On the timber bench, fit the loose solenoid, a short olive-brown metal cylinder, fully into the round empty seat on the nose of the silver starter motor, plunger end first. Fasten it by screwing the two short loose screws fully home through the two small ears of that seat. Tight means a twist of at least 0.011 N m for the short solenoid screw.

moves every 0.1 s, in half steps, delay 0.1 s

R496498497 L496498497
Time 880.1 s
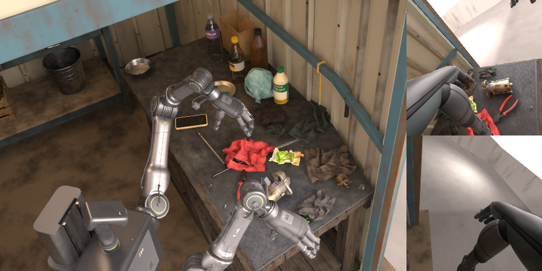C544 R523849479500600500594500467114t518487647i525624648m505625649r485625645l467623622e446856458 L479850612500600500405500532114t518513647i525376648m505376649r485375645l467377622e406853659

R496496497 L496496497
R496492499e499492504 L496490499e504496501
R496484499e499486504 L498484500e506490501
R496476499e500478502 L498474500e508482501
R496468497e500468502 L498468498e508474501
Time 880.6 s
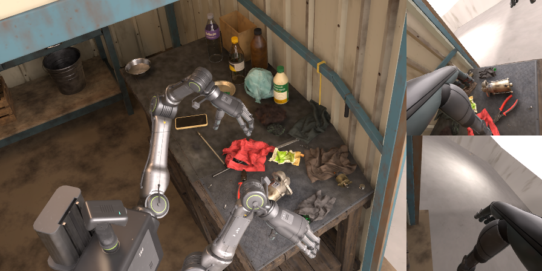C544 R523848479500600500594500467114t518487647i525624648m505625649r485625645l467623622e446854459 L479849612500600500405500532114t518513647i525376648m505376649r485375645l467377622e406851659

R496460497e499460504 L496458497e506464501
R496450497e499452504 L496450497e504456501
R496442499e497442504 L496442499e500444498
R496436499e493432507 L498434500e491432495
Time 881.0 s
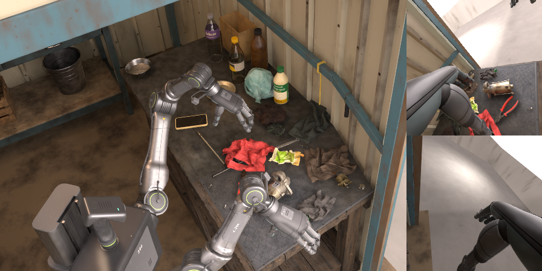C544 R523841479500600500594500467114t518487647i525624648m505625649r485625645l467623622e446847459 L479842612500600500405500532114t518513647i525376648m505376649r485375645l467377622e406844659

R496432499e491426507 L498430500e485426490
R496434497e493430507 L496432497e489430492
R496436497e495434505 L496436497e495436495
R496440497e497440504 L498440498e502444500
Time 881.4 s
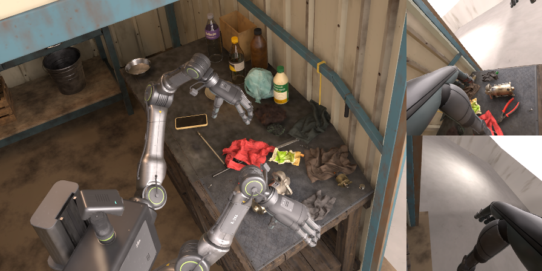C544 R523831479500600500594500467114t518487647i525624648m505625649r485625645l467623622e444835459 L479831612500600500405500532114t518513647i525376648m505376649r485375645l467377622e403831658

R496444499e499444504 L498442500e506448501
R496444499e499444504 L496442497e506448501
R496444499e499444504 L496442497e504448501
R496444499e499444504 L496444497e508450503
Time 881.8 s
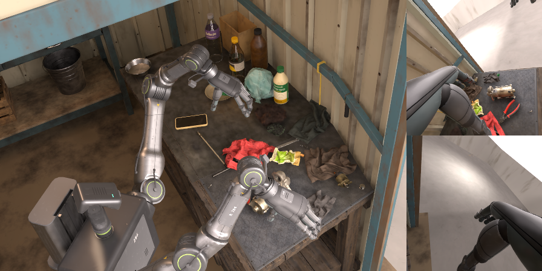C544 R523821479500600500594500467114t518487647i525624648m505625649r485625645l467623622e444826459 L479822612500600500405500532114t518513647i525376648m505376649r485375645l467377622e403822658

R494442497e499442504 L496442499e506448501
R494444497e500446502 L496444499e508450503
R496442497e497442504 L498442500e502444498
R496444497e497442504 L496442497e504446501
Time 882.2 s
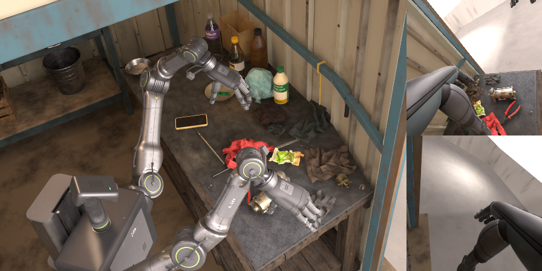C544 R523812479500600500594500467114t518487647i525624648m505625649r485625645l467623622e445817459 L479813612500600500405500532114t518513647i525376648m505376649r485375645l467377622e403813658

R496444499e499444504 L496444497e506448501
R494442499e497442504 L496440497e504446501
R496444499e499442504 L498442500e506448501
R496444497e499442504 L498442500e506448501
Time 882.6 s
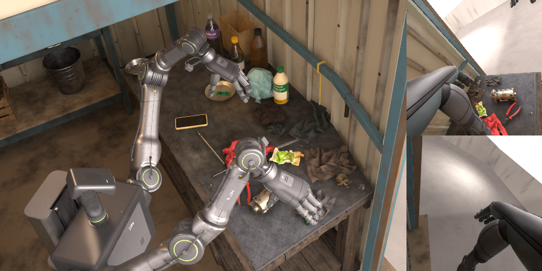C544 R523803479500600500594500467114t518487647i525624648m505625649r485625645l467623622e445808459 L479804612500600500405500532114t518513647i525376648m505376649r485375645l467377622e403804658

R496442497e497440504 L496442497e504446501
R496442497e497442504 L496442497e506448501
R494440499e497438506 L496440497e502444500
R494442499e499442504 L496442499e506448501
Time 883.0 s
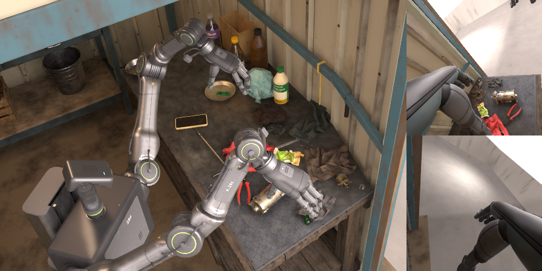C544 R524794479500600500594500467114t518487647i525624648m505625649r485625645l467623622e444799459 L480795612500600500405500532114t518513647i525376648m505376649r485375645l467377622e403795658

R494442499e497440506 L496440499e502444498
R496444497e497442504 L496442497e504448501
R496442497e497440504 L496442497e504444501
R494442497e497440504 L496442497e504446501
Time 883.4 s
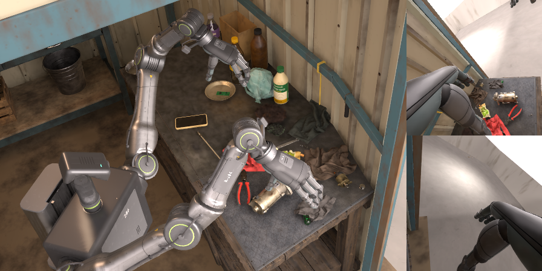C544 R523785479500600500594500467114t518487647i525624648m505625649r485625645l467623622e444789459 L480785612500600500405500532114t518513647i525376648m505376649r485375645l467377622e403785658

R494444497e499444504 L496444497e508450501
R494446499e499446504 L496444499e508450503
R496446499e499446504 L496444499e508450503
R496444499e497440506 L496442499e504446501
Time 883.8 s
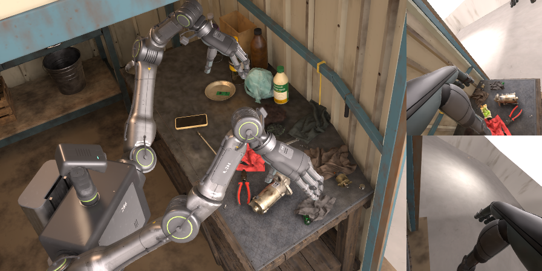C544 R523776479500600500594500467114t518487647i525624648m505625649r485625645l467623622e445781459 L479776612500600500405500532114t518513647i525376648m505376649r485375645l467377622e403777658

R496444497e497442504 L496444497e504448501
R494442497e497442504 L496442497e504446501
R494442497e497442504 L496442497e504446501
R494442497e497440504 L496440497e504444501
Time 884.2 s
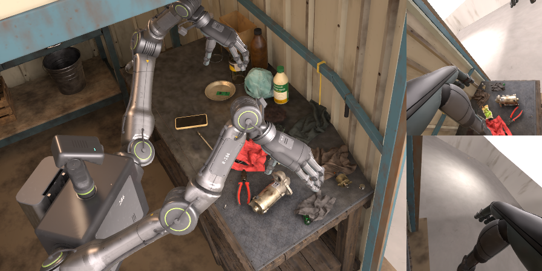C544 R523767479500600500594500467114t518487647i525624648m505625649r485625645l467623622e445771459 L480767612500600500405500532114t518513647i525376648m505376649r485375645l467377622e403767658

R494442497e497440504 L496442497e506446501
R494442497e497440504 L496442499e506446501
R494446497e499444504 L496444499e508452503
R496450499e502452502 L496450499e515460506
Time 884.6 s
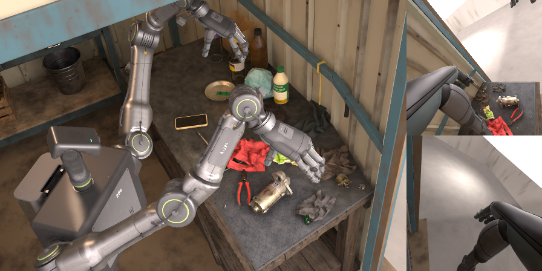C544 R523757479500600500594500467114t518487647i525624648m505625649r485625645l467623622e445762459 L480758612500600500405500532114t518513647i525376648m505376649r485375645l467377622e403758658

R496458499e508462501 L496456497e528474512
R496466499e506470501 L496466497e525480510
R496478497e504478503 L496474497e517484507
R494486497 Le506488501
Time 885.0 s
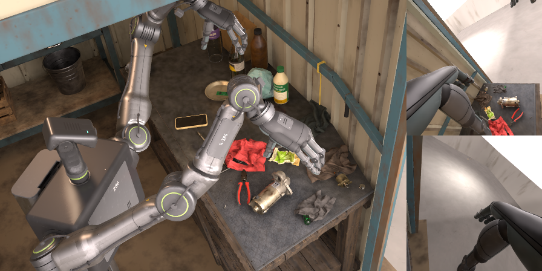C544 R524751479500600500594500467114t518487647i525624648m505625649r485625645l467623622e446757458 L480751612500600500405500532114t518513647i525376648m505376649r485375645l467377622e407754659

L494490497
hold
hold
hold
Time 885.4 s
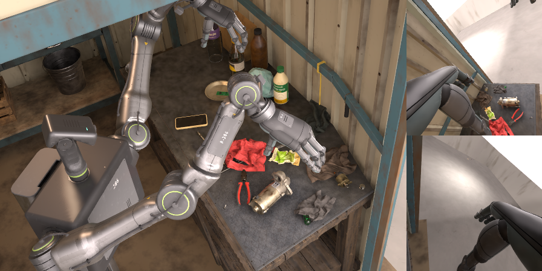C544 R523750479500600500594500467114t518487647i525624648m505625649r485625645l467623622e446756458 L479750612500600500405500532114t518513647i525376648m505376649r485375645l467377622e406753659

hold
hold
L498498500
L502500500
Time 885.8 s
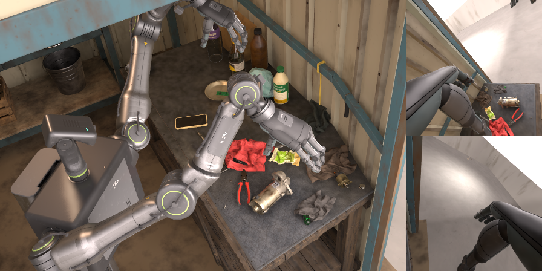C544 R524750479500600500594500467114t518487647i525624648m505625649r485625645l467623622e446756458 L480750612500600500405500532114t518513647i525376648m505376649r485375645l467377622e406753659

L508502503500498498500
L516504504498498498500
L525508508498496498500
L535510509496496497500
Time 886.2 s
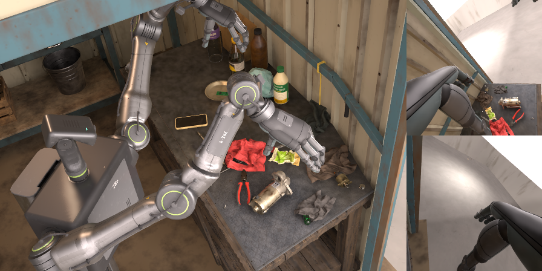C544 R523749479500600500594500467114t518487647i525624648m505625649r485625645l467623622e446756458 L482751613500600500405501532114t518513647i525376648m505376649r485375645l467377622e408755660

L543514513496494497500
L549518514497494495500
L556524515497492495500
L564528516497492495500e558544507
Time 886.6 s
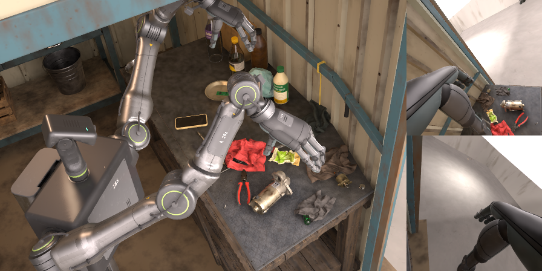C544 R523749479500600500594500467114t518487647i525624648m505625649r485625645l467623622e446756458 L489754615502600497404503529114t518513647i525376648m505376649r485375645l467377622e414758661

L570532519495492495500e564548506
L576538520495490495500e568554504
L582544519495490495500e568556502
L588550520495488495500e569558498
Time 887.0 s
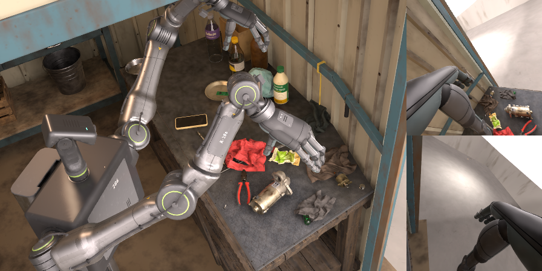C544 R523750479500600500594500467114t518487647i525624648m505625649r485625645l467623622e446756458 L502760618504600494403505523114t518513647i525376648m505376649r485375645l467377622e424766661

L590556518495486495500e571564497
L594562518495486495500e574570493
L597570517497484495500
L599576515497484495500
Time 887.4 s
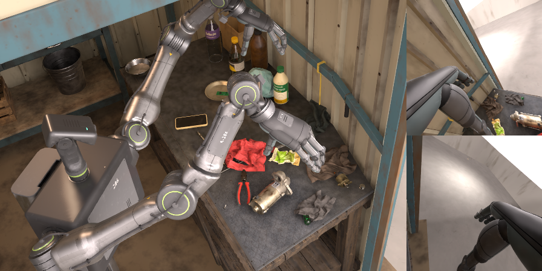C544 R523750479500600500594500467114t518487647i525624648m505625649r485625645l467623622e446757458 L518769622507599491402508516114t518513647i525376648m505375649r485375645l467377622e435776661

L599584511497484495500
L600590509496484497500
L598596507496482497500
L597602503498482500500
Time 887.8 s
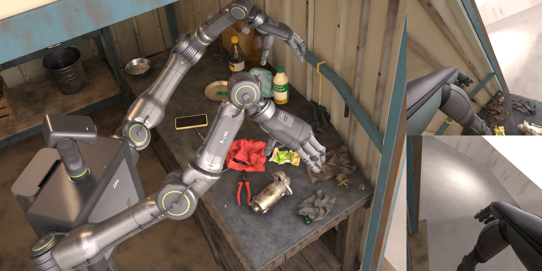C544 R523749479500600500594500467114t518487647i525624648m505625649r485625645l467623622e446757458 L535783624509599489401509507114t518513647i525376648m505375649r485375645l467377622e447789658

L593608498498482500500
L590612496498484500500
L586616491500484500500
L581620488500484500500
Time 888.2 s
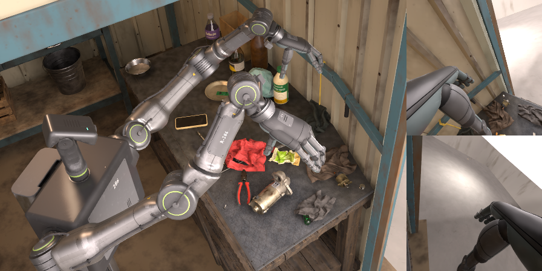C544 R524749479500600500594500467114t518487647i525624648m505625649r485625645l467623622e446757458 L551801624509599488400509497114t518513647i525376648m505375649r485375645l467377622e457804652

L573624483502482502500
L568626478502482502500
L563626473504484503500
L555624470504486503500
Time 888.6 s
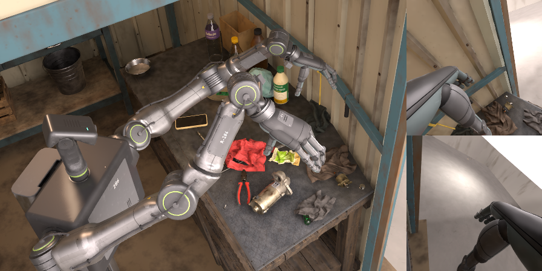C544 R523749479500600500594500467114t518487647i525624648m505625649r485625645l467623622e446757458 L564822622508599489401507487114t518513647i525376648m505375649r485375645l467377622e466819644

L548622467503486505500
L542620466505488505500
L536616465505488505500
L530612462506490503500
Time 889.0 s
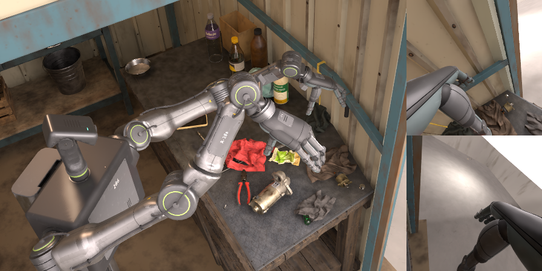C544 R523749479500600500594500467114t518487647i525624648m505625649r485625645l467623622e446757458 L573842617506599491402504480114t518513647i525376648m505375649r485375645l467377622e471832635

L524606461506490503500
L520600461506492503500
L516592462506492503500
L512584461505494505500
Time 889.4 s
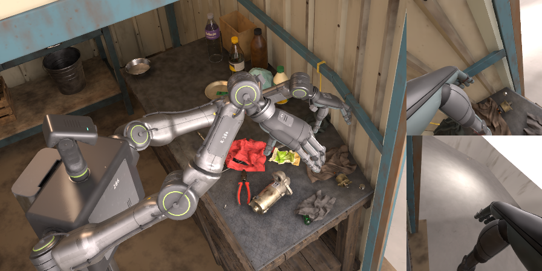C544 R523749479500600500594500467114t518487647i525624648m505625649r485625645l467623622e446757458 L577860611504600494403502475114t518513647i525376648m505375649r485375645l467377622e473844626

L508576463506494503500
L503568466506496503500
L501562470506496503500
L500552474506496503500
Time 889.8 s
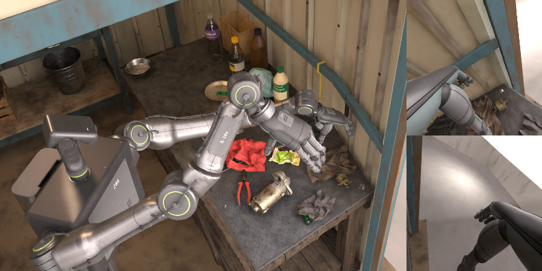C544 R523749479500600500594500467114t518487647i525624648m505625649r485625645l467623622e446756458 L579873606502600497404501472114t518513647i525376648m505375649r485375645l467377622e474851619

L500542476
L499532480
L498524484502498500500
L498516490
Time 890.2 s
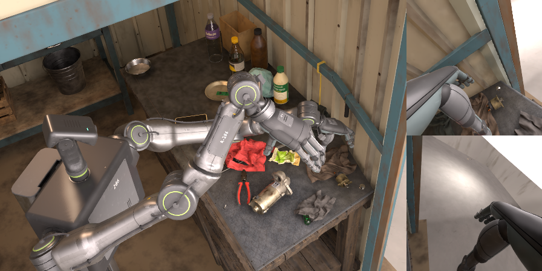C544 R523749479500600500594500467114t518487647i525624648m505625649r485625645l467623622e446756458 L579881602500600499405500470114t518513647i525376648m505375649r485375645l467377622e475855615

L497506493502500500500
hold
hold
L496496497500500500500
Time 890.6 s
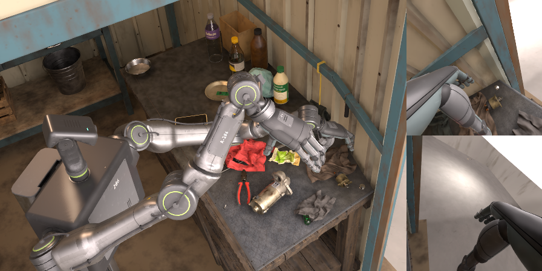C544 R523749479500600500594500467114t518487647i525624648m505625649r485625645l467623622e446756458 L579883601500600500405500470114t518513647i525376648m505375649r485375645l467377622e475856614

hold
hold
L494494497
hold
L494494497
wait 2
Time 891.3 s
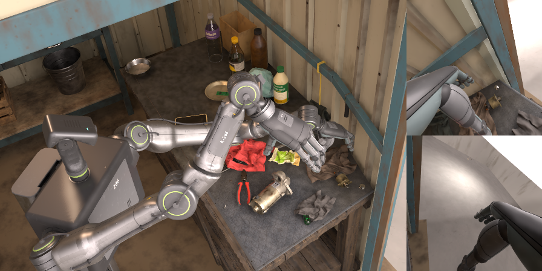C544 R523749479500600500594500467114t518487647i525624648m505625649r485625645l467623622e446756458 L579883601500600500405500470114t518513647i525376648m505375649r485375645l467377622e475856614

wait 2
Li501500500m501500500r500515501l500504502
Li502500500r500546492l503532508
Li503500500m502500500r502572461l507566492
Lm502500500r503559441l508570458
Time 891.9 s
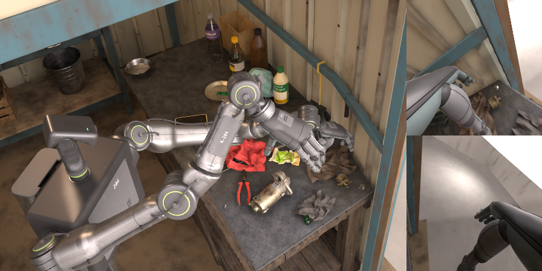C544 R523749479500600500594500467114t518487647i525624648m505625649r485625645l467623622e446756458 L579883601500600500405500470114t518513647i527376648m506375649r485425634l470413630e475856614

Lr502528450l505542445
Ll501509461
Lr501500494
Lt500499500i500503501m500501500r501499493l501499494
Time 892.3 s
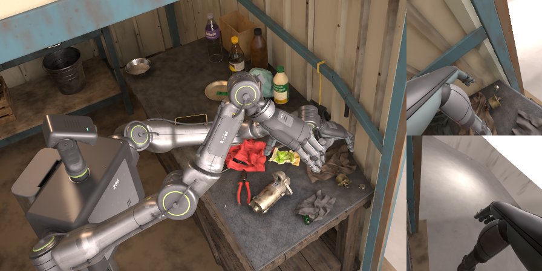C544 R523749479500600500594500467114t518487647i525624648m505625649r485625645l467623622e446756458 L579883601500600500405500470114t518513647i528376648m507376649r488453584l474454575e475856614

L502510500t500496501i500507501m500504500l501500496
L508532499t500493501i500510501m500508500
L518560501t500491501i500510500m500510500l500500499
L526582502t500490500i500509499m500511500
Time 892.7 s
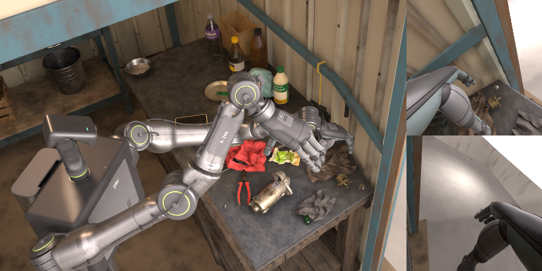C544 R523749479500600500594500467114t518487647i525624648m505625649r485625645l467623622e446756458 L581887601500600500405500470103t518506648i528387650m507383649r489452578l475454571e475858612

L530594503t500489500i500510500m500510500
L530598503500498498500t500489500i500510500m500511500
L526588502t500489500i500505500m500510500
L520576501t500496500i500504500m500505500
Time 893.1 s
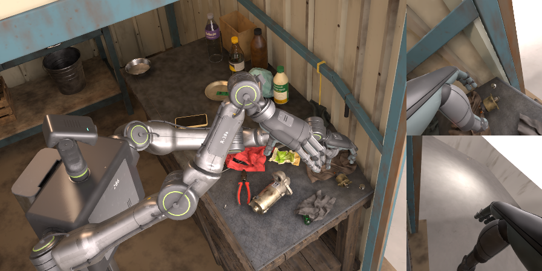C544 R524749479500600500594500467114t518487647i525624648m505625649r485625645l467623622e446756458 L586903602499600500405499470077t518492648i528399649m507397649r489452578l475454571e476860606

L512562502t500497500m500504500
L508552501t500497500i500503500
L504536503t500501500i500499500m500501500
L500518500t500499500i501500500
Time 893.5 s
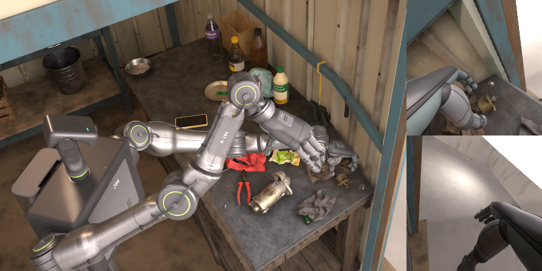C544 R523749479500600500594500467114t518487647i525624648m505625649r485625645l467623622e446756458 L588913602500600500405500469070t518489648i528401649m507400649r489452578l475454571e477861602

hold
Li500501500
L496496499500500500500
hold
hold
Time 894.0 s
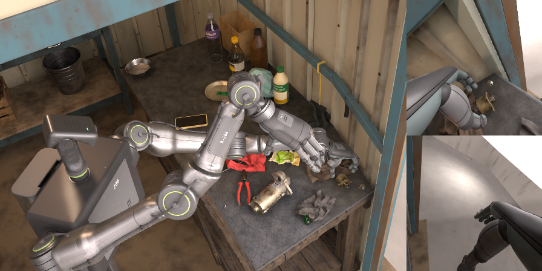C544 R523749479500600500594500467114t518487647i525624648m505625649r485625645l467623622e446756458 L589914602500600500405500469071t518489648i528401649m507400649r489452578l475454571e477862602

L496512497t500498500i500502500m500502500
L496528497t500495500i500505500m500505500
L496544497
L496548499i500501500m500502500
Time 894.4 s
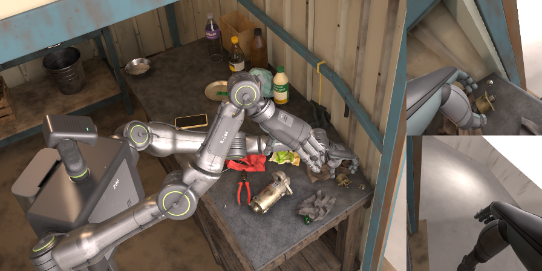C544 R523749479500600500594500467114t518487647i525624648m505625649r485625645l467623622e446756458 L589917602500600500405500469065t518486648i528404649m507403649r489452578l475454571e477862600

L498546500t500487499i499506499m500506499r500500498l500500498
L496542499t499499500i500501500m500501500r499500500l501500500
L496528499l500500501
Lr500500501l500500501
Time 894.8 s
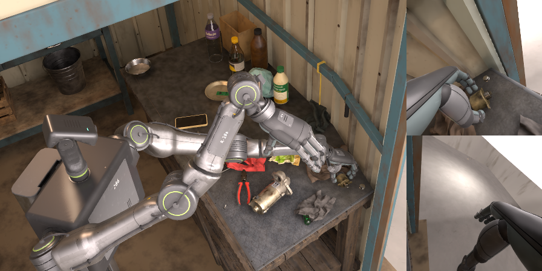C544 R523749479500600500594500467114t518487647i525624648m505625649r485625645l467623622e446756458 L589925602500600500405499469054t518479648i528407649m507407649r488452578l475454570e478863598

Li500499500
hold
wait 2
Lt500498500i500502500m500502500
Lt500494500i500505500m500505500
